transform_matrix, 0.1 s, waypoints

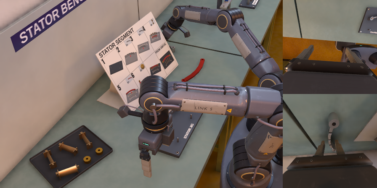R 693 -506 35, 50 0 -87, 1 100 0, 34. L 284 415 286, 0 0 -100, 0 -100 0, 110. Base. Camera -8 985 1039, 38 -67 -64, -89 -45 -6
right matrix: -0.866 0.006 0.501 0.693 0.007 1.000 -0.001 -0.506 -0.501 0.003 -0.866 0.035; gripper: 0.034
left matrix: 1.000 0.000 -0.002 0.284 0.000 -1.000 -0.001 0.415 -0.002 0.001 -1.000 0.286; gripper: 0.110
base: 0.000 0.000 0.000

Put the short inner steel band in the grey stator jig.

right matrix: -0.869 -0.009 0.495 0.693 -0.006 1.000 0.009 -0.505 -0.495 0.005 -0.869 0.017
left matrix: 1.000 0.000 -0.001 0.283 0.000 -1.000 -0.001 0.416 -0.001 0.001 -1.000 0.286
base: 0.000 0.001 0.000
